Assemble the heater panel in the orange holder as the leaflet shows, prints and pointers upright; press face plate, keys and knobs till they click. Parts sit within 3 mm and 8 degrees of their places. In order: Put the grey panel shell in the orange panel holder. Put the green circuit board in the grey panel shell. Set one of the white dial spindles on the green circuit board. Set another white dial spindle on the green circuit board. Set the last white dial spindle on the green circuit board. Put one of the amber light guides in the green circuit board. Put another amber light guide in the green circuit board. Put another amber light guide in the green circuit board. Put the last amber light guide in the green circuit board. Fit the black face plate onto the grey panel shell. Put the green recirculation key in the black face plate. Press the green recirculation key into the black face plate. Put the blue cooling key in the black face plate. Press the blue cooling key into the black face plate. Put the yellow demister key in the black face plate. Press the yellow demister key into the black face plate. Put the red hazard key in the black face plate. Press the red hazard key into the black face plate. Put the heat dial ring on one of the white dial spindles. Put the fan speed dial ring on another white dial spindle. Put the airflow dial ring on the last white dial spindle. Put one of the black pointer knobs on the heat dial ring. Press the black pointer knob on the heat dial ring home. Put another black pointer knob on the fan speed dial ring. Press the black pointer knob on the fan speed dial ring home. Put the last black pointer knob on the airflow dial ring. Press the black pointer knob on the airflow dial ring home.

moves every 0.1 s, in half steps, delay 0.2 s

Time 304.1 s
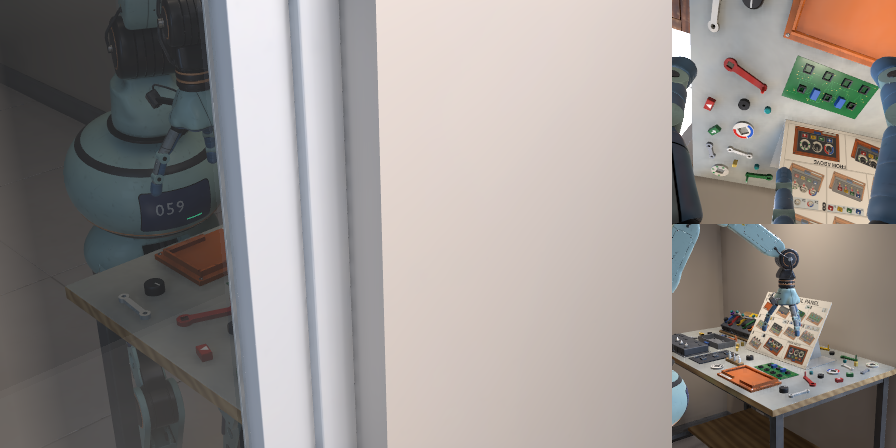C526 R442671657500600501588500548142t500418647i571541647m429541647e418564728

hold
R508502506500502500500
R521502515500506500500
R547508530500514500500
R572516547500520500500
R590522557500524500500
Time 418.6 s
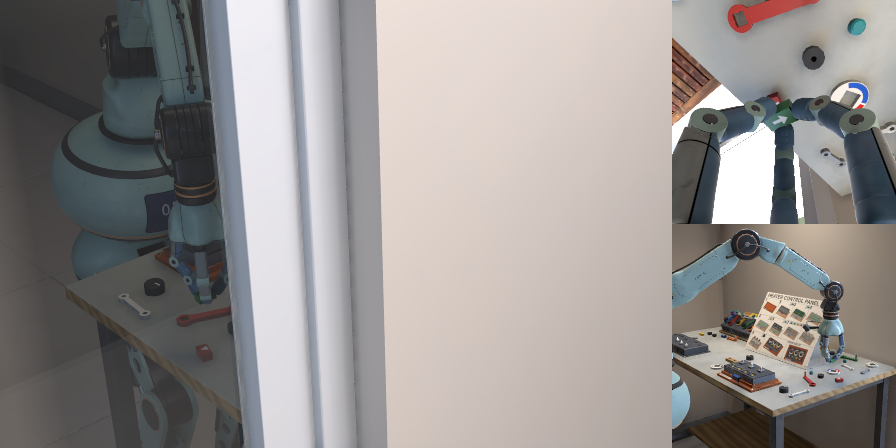C526 R443700618501600500586499450016t500484647i514508646m486508647e424594692

R464496551502572500500
R466496553502572500500
R466496553502574500500
R464496551500574500500
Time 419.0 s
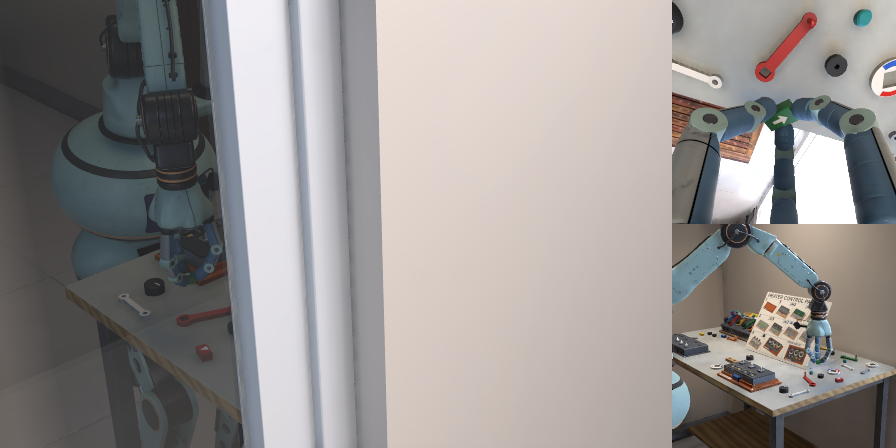C526 R435698629501600501547500412016t500484647i514508646m486508647e421585699

R464496551500572500500
R464494553502574500500
R466494553502572500500
R464494553502574500500
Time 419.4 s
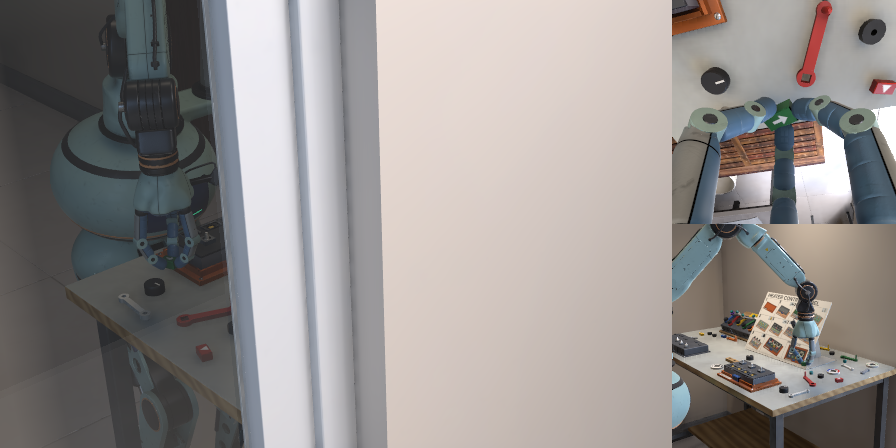C526 R427697641501600500492500400016t500484647i514508646m486508647e418577706

R464494551502572500500
R466496551502570500500
R472498543502560502500
R479502533502548502500
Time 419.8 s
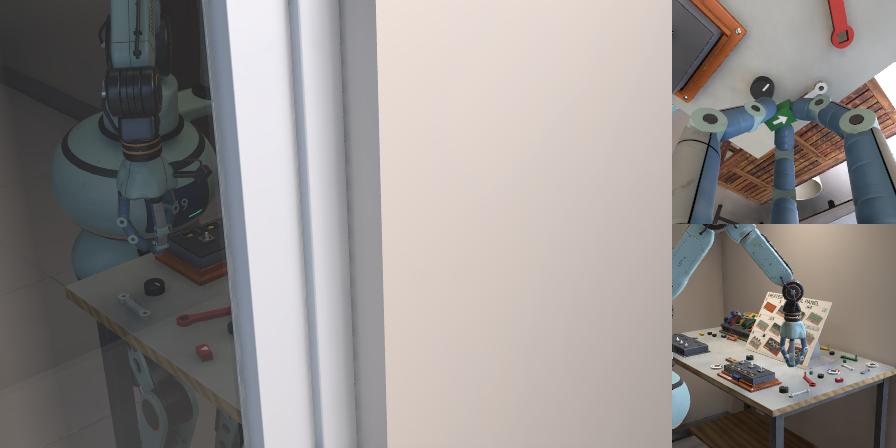C526 R419696652501600500440501420016t500484647i513508646m486508647e414571713

R485506523500532500500
R492508512500518500500
R496506506
hold
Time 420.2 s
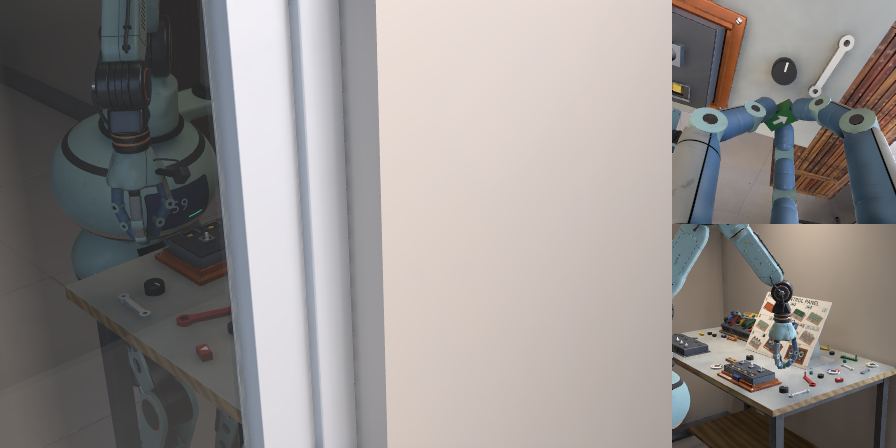C526 R414696660501600500415501447016t500484647i513508646m486508647e413568718

R500500500500500500500
hold
hold
Rt500508496i495496497 B501503500
B502508500
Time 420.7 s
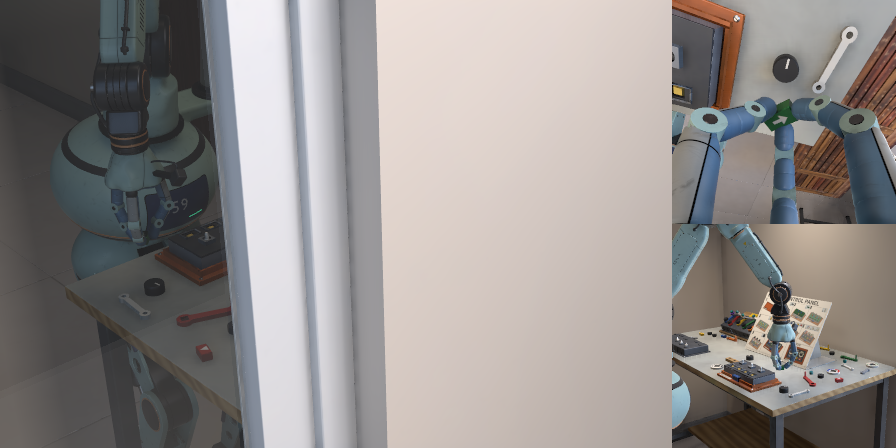C526 R413697661501600501413501450016t500484647i513508646m486508647e413569718

B504514500
B505519500
B506524500
B507528500
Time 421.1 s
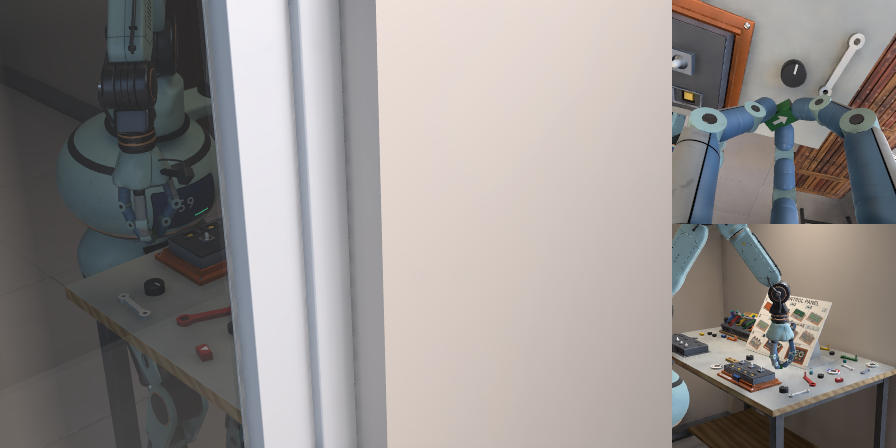C526 R417697662501600501414501450016t500484647i514508646m486508647e416569719

B508532500
B509534500
B509535500
B508535500
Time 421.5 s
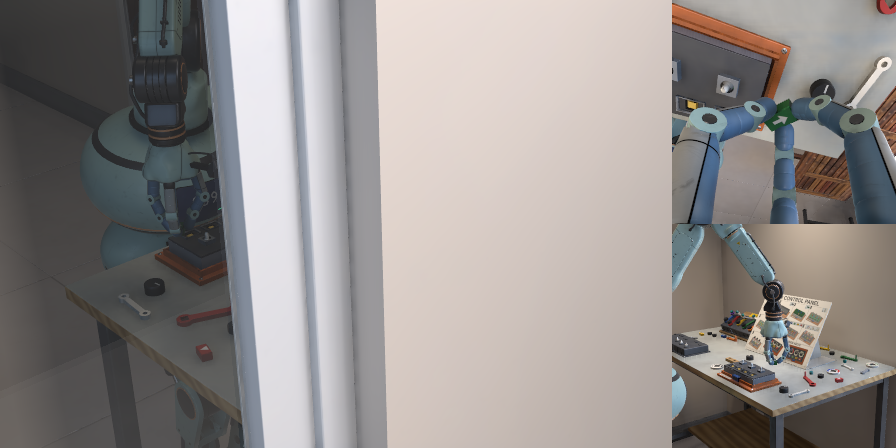C526 R429697669501600501414501450016t500484647i514508646m486508647e427569725

B508535500
B508534500
B508531500
B507528500
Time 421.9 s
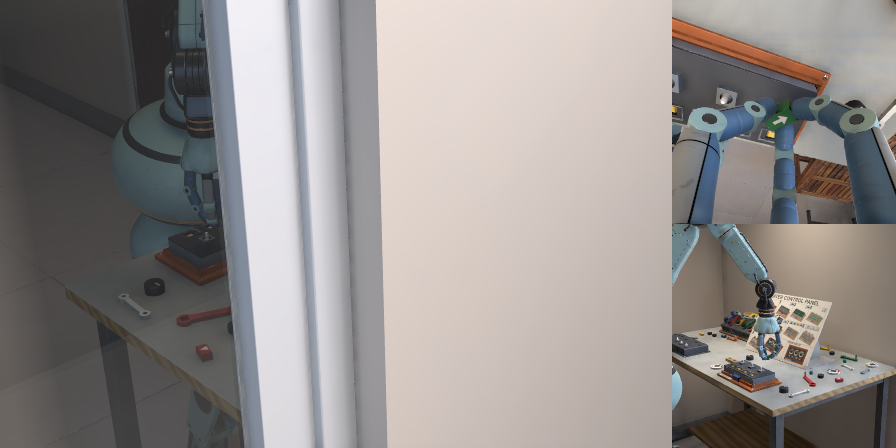C526 R443697676501600501414501450016t500484647i514508646m486508647e441569732

B506523500
B505519500
B504514500
Ri495497498 B502508500
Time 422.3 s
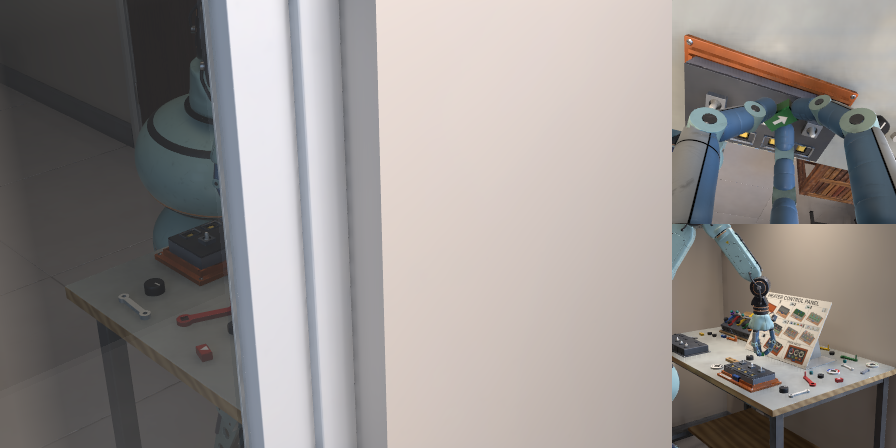C526 R454697682501600501414501450016t500484647i514508646m486508647e452569738

hold
hold
hold
hold
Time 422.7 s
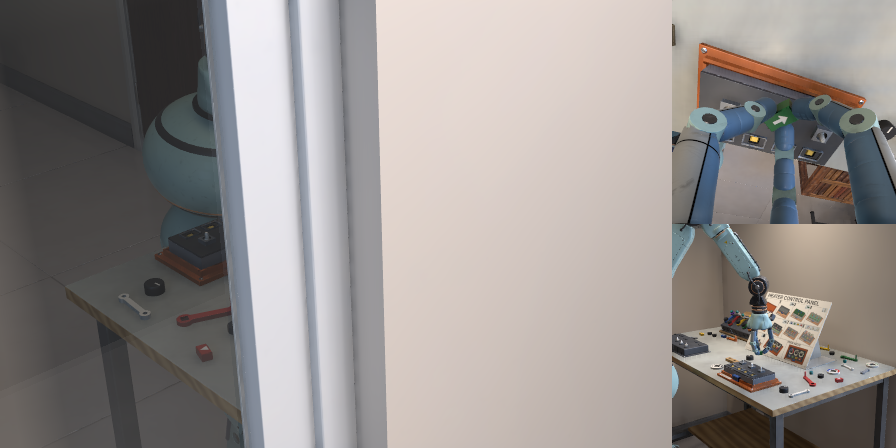C526 R456697683501600501414501450016t500484647i514508646m486508647e456569740

hold
hold
R496500506500508500500
R492498514500518500500
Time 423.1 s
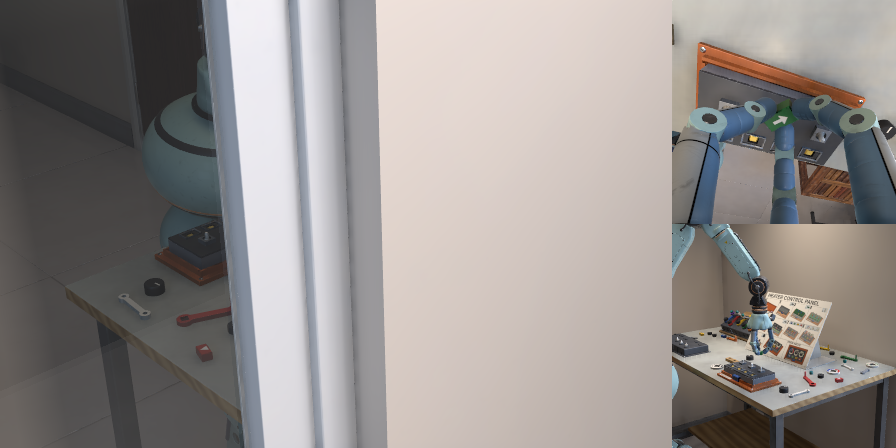C526 R456697683501600501414501450016t500484647i514508646m486508647e456569740

R483502527500536500500
R477506539500552500500
R472504547502562500500
R470500551502566500500
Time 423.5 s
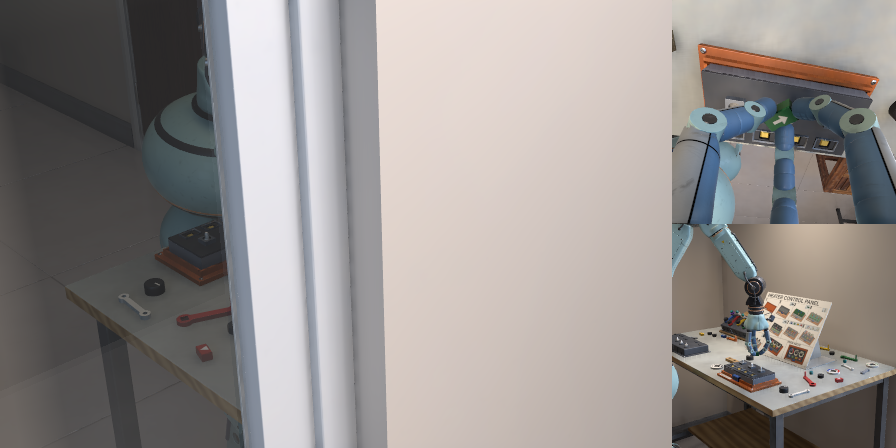C526 R453698687501600501405501468016t500484647i514508646m486508647e455567742

R468496551502566500500
R470496545502562500500
R479514533500548502500
R487534524500530502500
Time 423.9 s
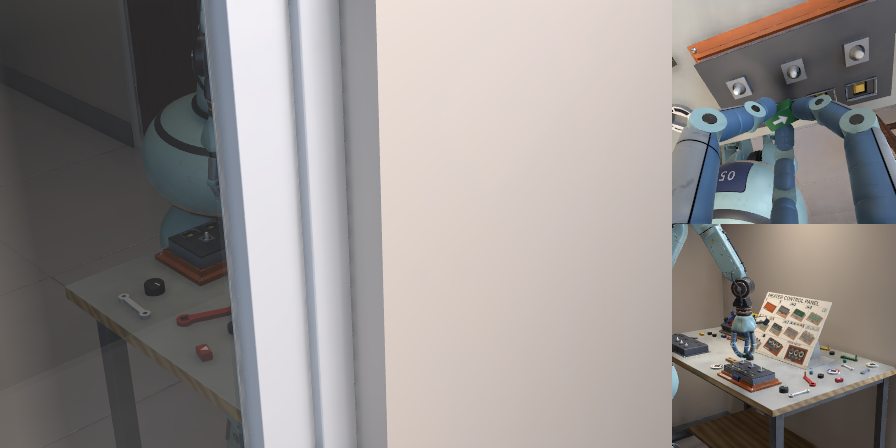C526 R447697698501600501401501517016t500484647i514508646m486508647e453564748

R494538512502514500500
R498528502
R500514500
hold
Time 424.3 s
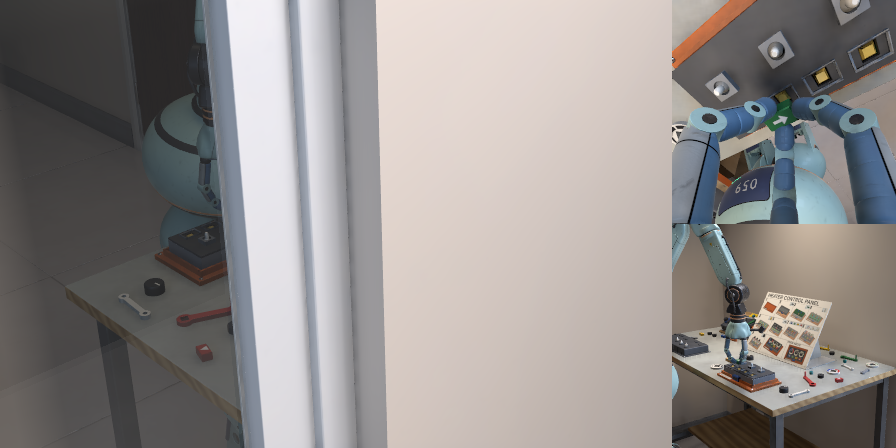C526 R444703702501600501407500536016t500484647i514508646m486509647e452565746

hold
hold
R498506498502498500500
R498512496504496500500
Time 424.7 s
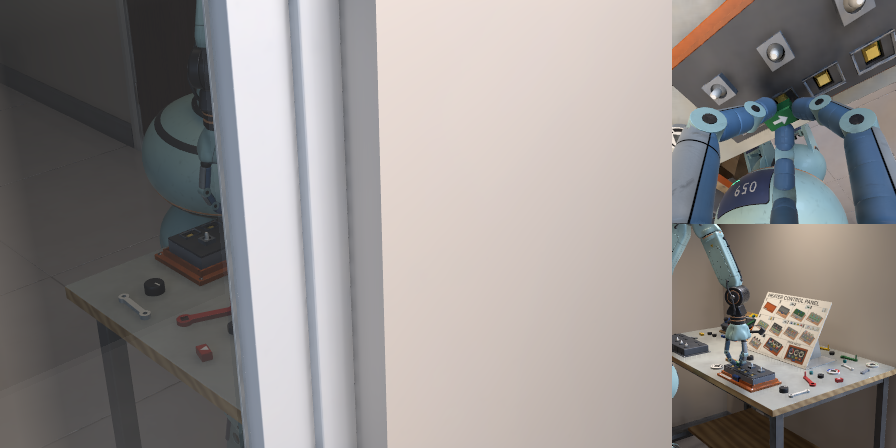C526 R444704702501600501407500536016t500484647i514508646m486509647e452566744

R498514496
R500512498
R500508500
hold
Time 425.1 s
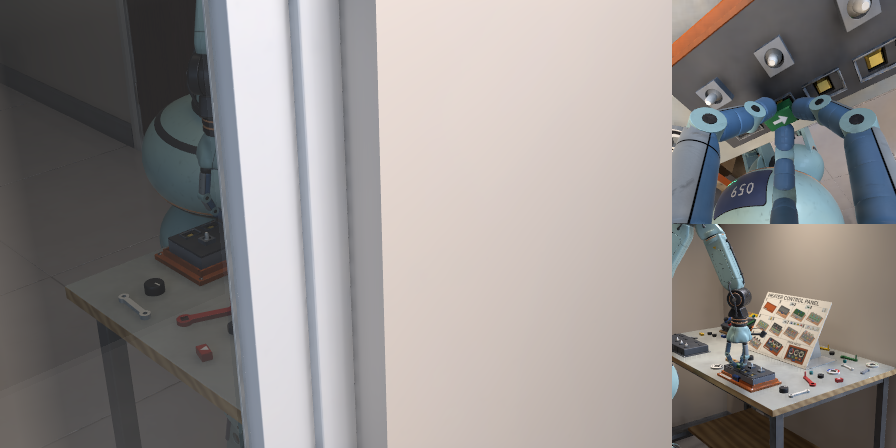C526 R444707702501600503406500534016t500484647i514508646m486509647e452567741

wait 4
R498500500
hold
Rt499508497i496497498m509491494
hold
hold
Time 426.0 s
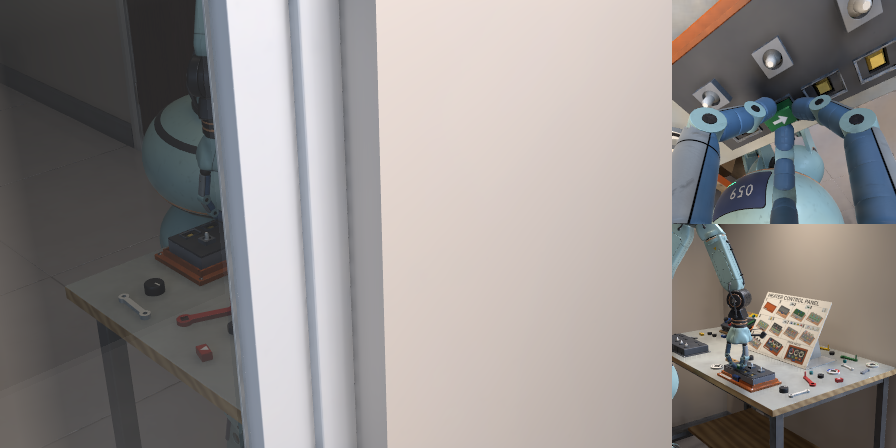C526 R444707702501600503406500534016t500484647i514508646m486508647e451568740

Rt500504498i498499499m504496498
Rt500500499i500501500m500500501
Rt500498500i502501500m498501500
Rt500496500i504502500m497502500
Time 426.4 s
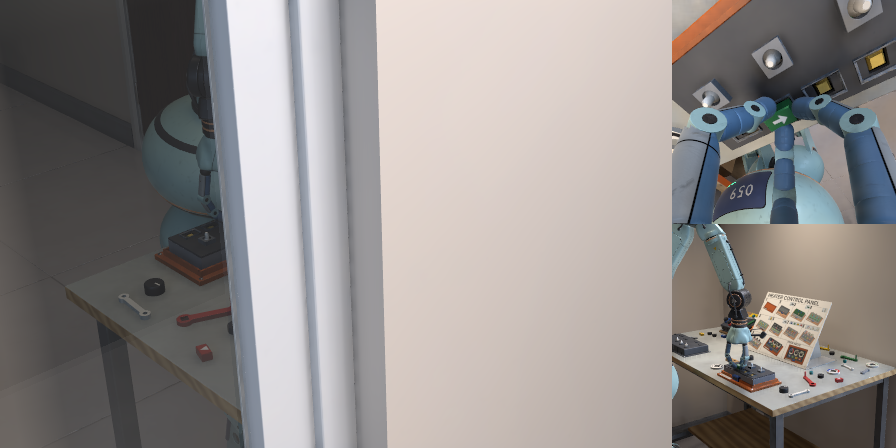C526 R444707702501600503406500534017t500483647i514508646m486509647e451568740

Rt500494500i506503500m493504499
Ri504502500m494503499
Rm497501499
hold
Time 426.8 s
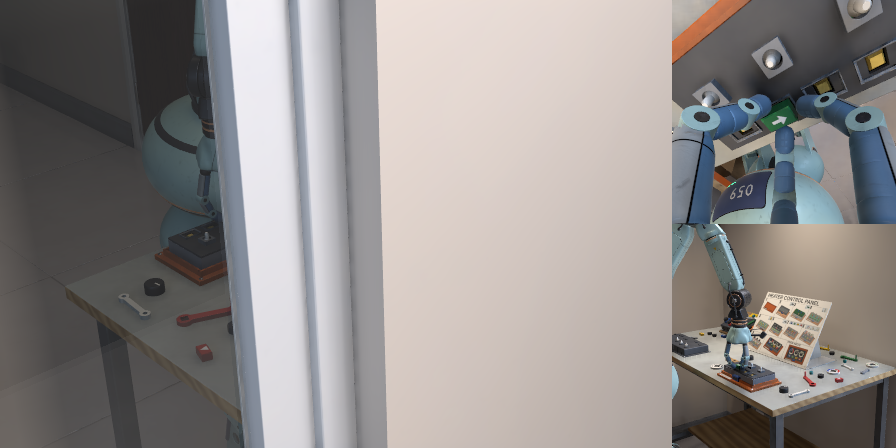C526 R444707702501600503406500534028t500478647i519511646m481511647e451568740

R500492500
R500474500
R508470508498500500500
R525482521496500502500
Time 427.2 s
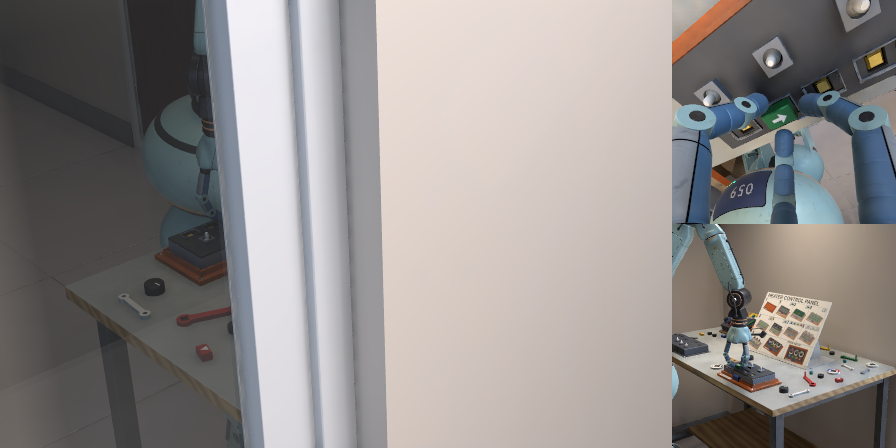C526 R444706702501600503406500534031t500476647i520511646m480512646e451568741

R529498525
R521508517498500502500
R514518510
R512526508
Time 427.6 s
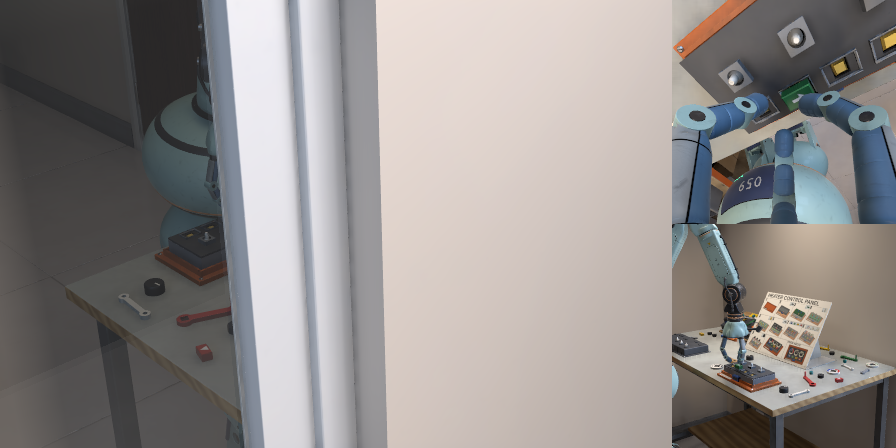C526 R448703706500600501406499534031t500476647i520511646m480512646e453564747

R508524506
Ri502500502
R502508504i502500503
R496494500i502500504
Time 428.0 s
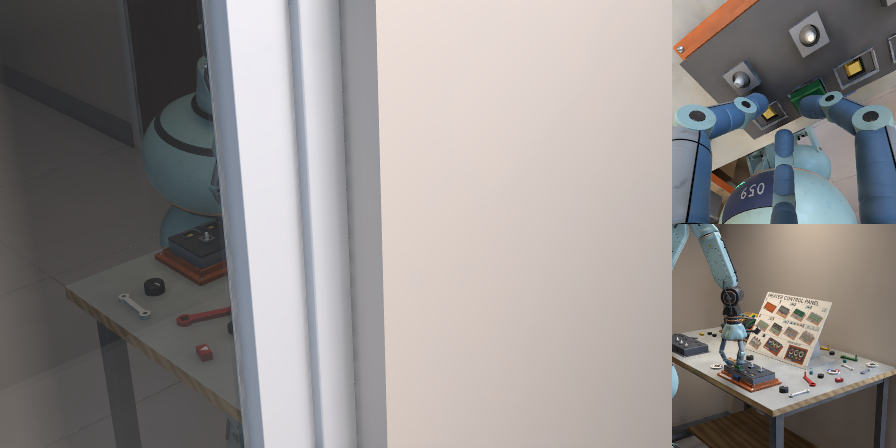C526 R449706707499600499406499535031t500476647i519512644m480512646e455565746

R494490496i501500504
R496492496
Ri499500500
Ri499500499
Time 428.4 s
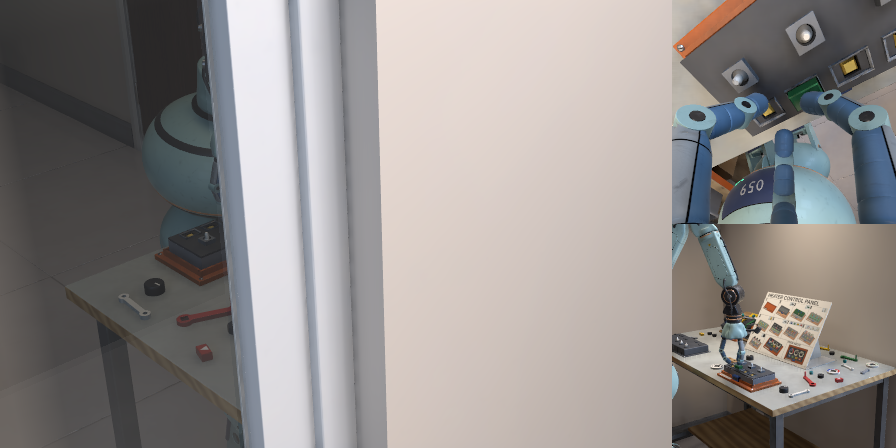C526 R449704706499600500406499535032t500476647i522512648m480512646e454565747

hold
R500492500t500489500i509506499m490505500
R502476500500498500500t500477499i520512499m480511500
R522472507498488500500t500476500i521512500m479512500
R556480514494470502500
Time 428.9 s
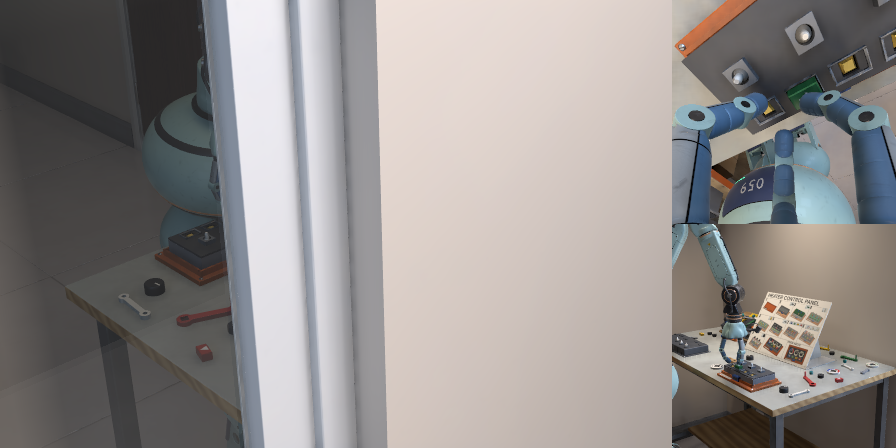C526 R449703706499600501406499535036t500474647i522513647m478513647e454564748

R581490521494456504500t500494500
R593494523492450506500
R597498525492450506500
R599500526492448506500
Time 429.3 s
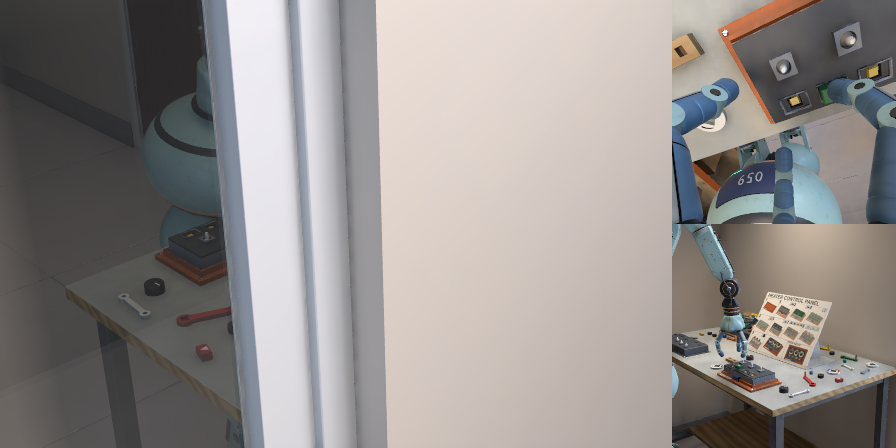C526 R459699709498600497401498515082t500450647i542524647m458524647e457561756

R597500525494448506500
R597500525494448508500
R599500526494446510500
R597502527494448510500
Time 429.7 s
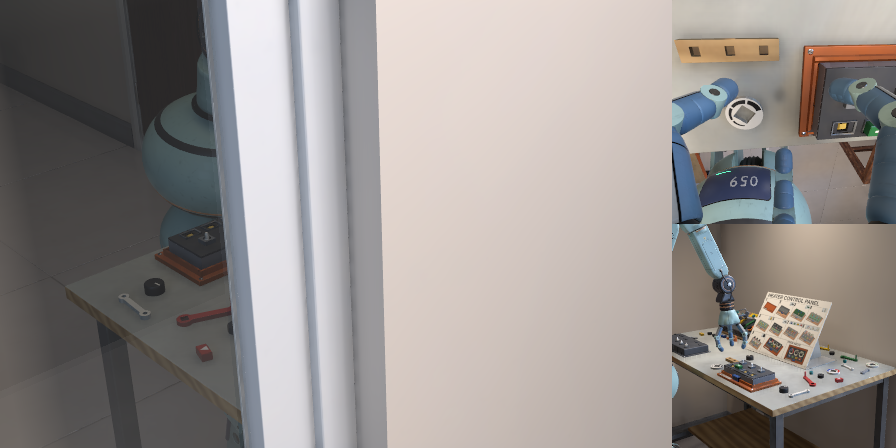C526 R480699715495599489403492476083t500450647i543525647m457525646e462561760

R597502525494448510500
R595502525496448512500
R597502527496448514500
R597502525496448514500
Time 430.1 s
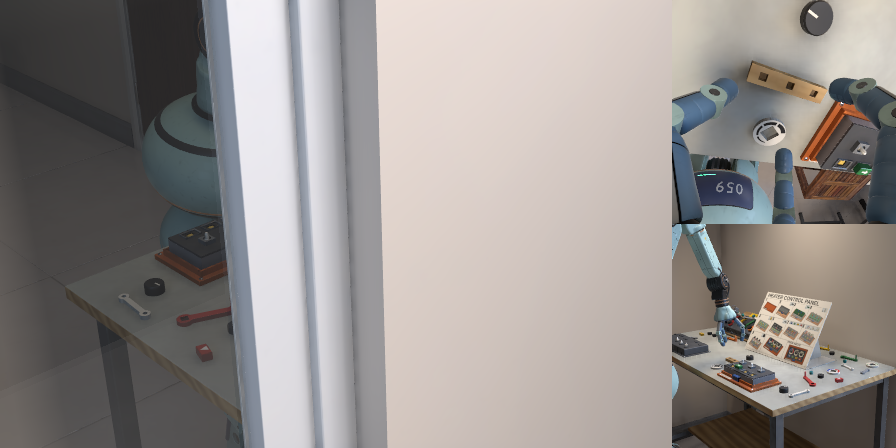C526 R501698720492598481421482441083t500450647i543525647m457525646e470563761

R597504525495448516500
R595504523495450516500
R597504523495452516500
R599504524497452518500
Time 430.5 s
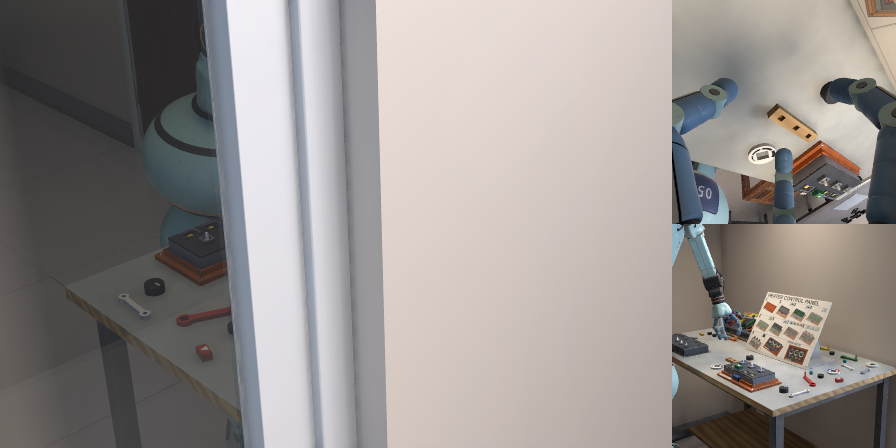C526 R522699726489596474454472416083t500450647i543525647m457525646e482567762

R599506522497452518500
R599508522497452518500
R599508522497452520500
R601508522497452522500
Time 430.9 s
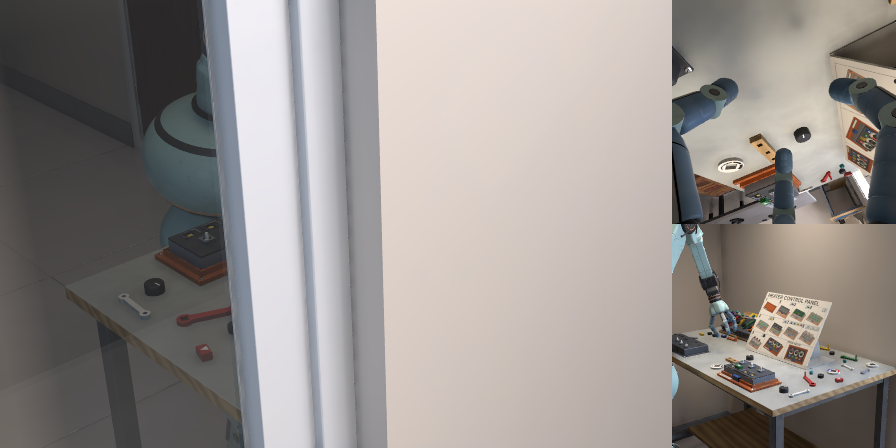C526 R544700731487593467491465407083t500450647i543525647m457525646e496575764

R601510520499454520500
R599510520499456520500
R599512520499456522500
R599514520499456522500
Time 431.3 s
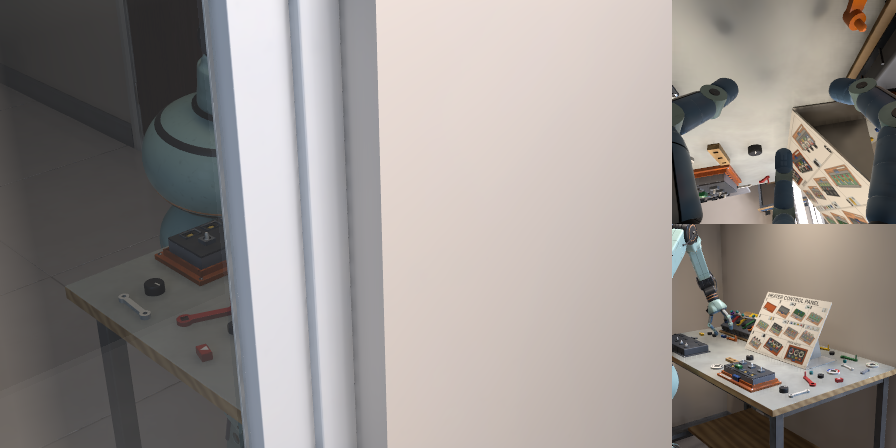C526 R566702736485591461531466411083t500450647i543525647m457525646e511586767

R589516517499460520500
R576516513499468516500
R556514508500476512500
R534514505500484508500
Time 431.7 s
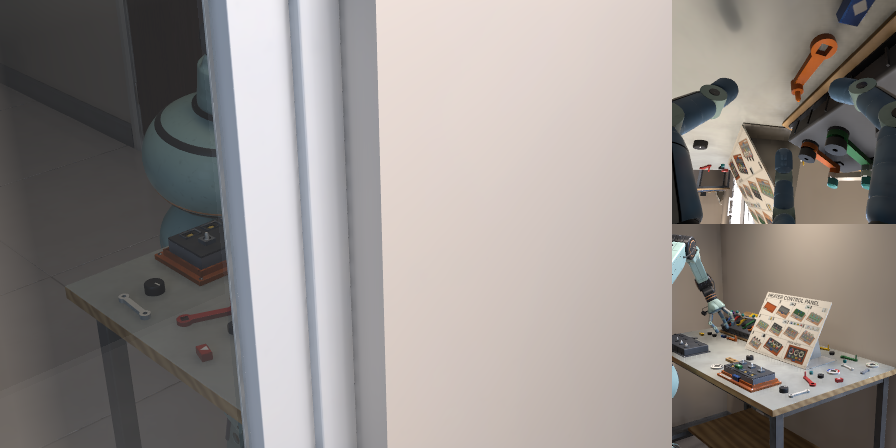C526 R587705741483588455563474426083t500450647i543525647m457525646e524603772

R518510503
R506504500498496500500
hold
hold
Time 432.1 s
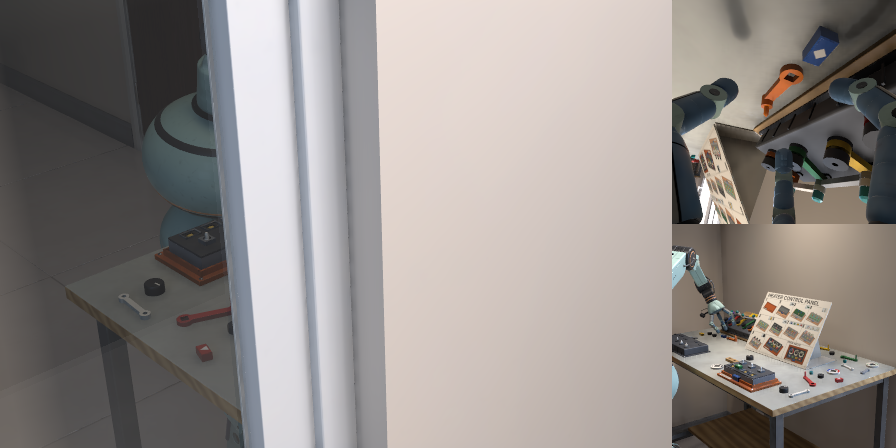C526 R596707742483587453573479435083t500450647i543525647m457525646e529613774

hold
R502512498
R504526498
R504534498
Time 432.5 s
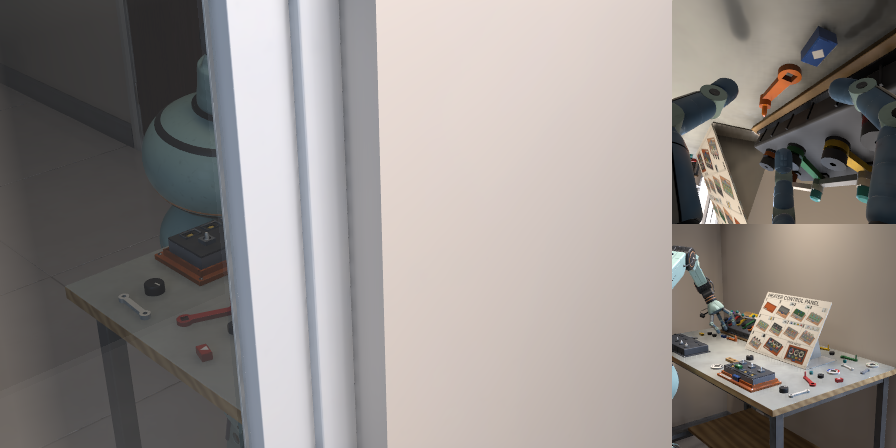C526 R596707742484586453573479436083t500450647i543525647m457524646e529613774

R502536498m500503500
R500530496m501504500
R498518498m501504500
R494508504
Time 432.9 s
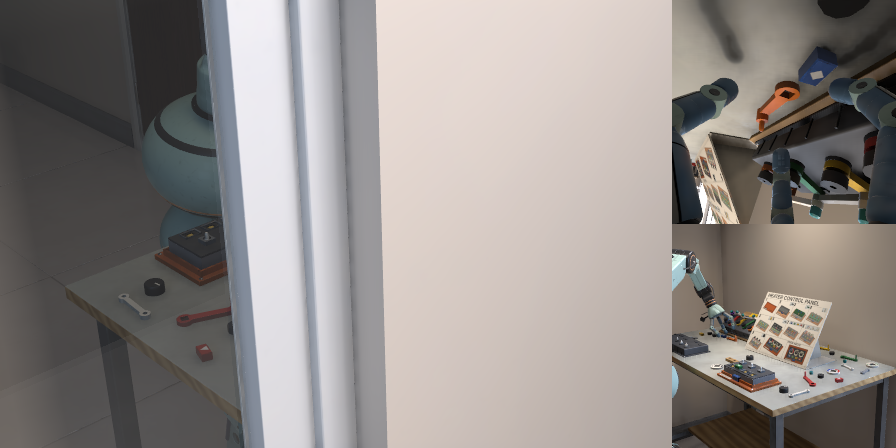C526 R596714742484586452573478435083t500450647i543525647m456523646e531617774

R488504510502500500500
R484500513m499500500
R484500513m499499500
R484500513
